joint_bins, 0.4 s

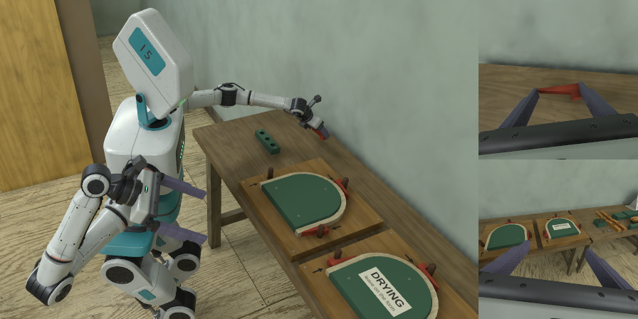R joints 113 125 -36 135 -54 89 22, 242 -387 403, 86 11 -50, 8 -99 -8, 128. L joints 73 43 -73 57 -139 65 62, 705 507 52, 49 43 -75, 66 -75 0, 92. Torso joints 303. Base. Camera 320 -1116 1157, 1 78 -62, 100 1 3

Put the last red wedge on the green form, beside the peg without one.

128 128 128 128 128 128 128 255 122 173 133 214 148 129 104 163 128 128 128 128
